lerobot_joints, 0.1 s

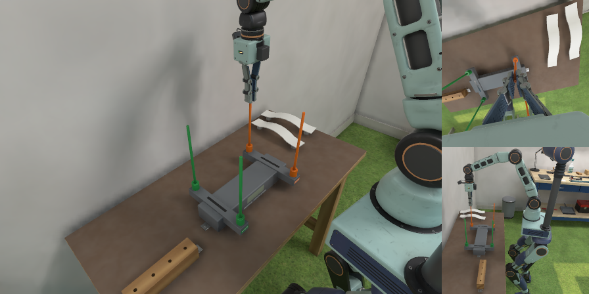R joints 1 25 2 92 -1 64 -8, 538 7 285, 0 0 -100, 16 -99 0, 7. Torso joints 324. Base. Camera -63 535 704, 65 -44 -62, -58 -81 -4
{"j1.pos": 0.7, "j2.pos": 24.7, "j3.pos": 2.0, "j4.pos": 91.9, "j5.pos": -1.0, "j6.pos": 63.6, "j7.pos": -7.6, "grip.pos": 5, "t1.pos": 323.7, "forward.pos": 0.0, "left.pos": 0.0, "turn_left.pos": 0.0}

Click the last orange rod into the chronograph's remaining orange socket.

{"j1.pos": 0.7, "j2.pos": 24.6, "j3.pos": 2.0, "j4.pos": 91.7, "j5.pos": -1.0, "j6.pos": 64.1, "j7.pos": -7.6, "grip.pos": 0, "t1.pos": 323.4, "forward.pos": 0.0, "left.pos": 0.0, "turn_left.pos": 0.0}
